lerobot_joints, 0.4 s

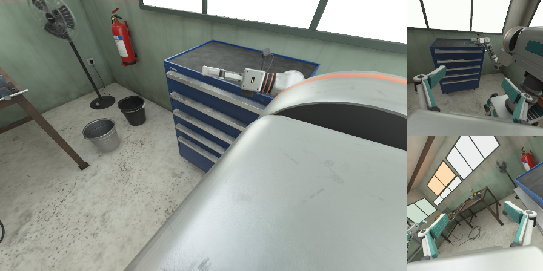R joints 0 16 65 135 -114 87 -31, 439 -504 248, 95 30 3, 28 -85 -45, 144. L joints 68 36 -38 91 -78 98 -90, 531 91 304, -28 -93 -24, -94 32 -11, 144. Torso joints 229. Camera 126 -64 495, 42 -55 -72, -79 -61 0
{"right_j1.pos": -0.3, "right_j2.pos": 16.3, "right_j3.pos": 64.6, "right_j4.pos": 135.0, "right_j5.pos": -113.5, "right_j6.pos": 87.2, "right_j7.pos": -31.3, "right_grip.pos": 100, "left_j1.pos": 68.3, "left_j2.pos": 36.0, "left_j3.pos": -37.9, "left_j4.pos": 91.0, "left_j5.pos": -78.3, "left_j6.pos": 97.5, "left_j7.pos": -90.3, "left_grip.pos": 100, "t1.pos": 228.5}

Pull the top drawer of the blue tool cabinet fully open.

{"right_j1.pos": -5.0, "right_j2.pos": 10.4, "right_j3.pos": 61.0, "right_j4.pos": 136.1, "right_j5.pos": -109.4, "right_j6.pos": 73.8, "right_j7.pos": -27.7, "right_grip.pos": 89, "left_j1.pos": 68.4, "left_j2.pos": 35.9, "left_j3.pos": -37.9, "left_j4.pos": 91.0, "left_j5.pos": -78.3, "left_j6.pos": 97.5, "left_j7.pos": -90.2, "left_grip.pos": 100, "t1.pos": 227.8}
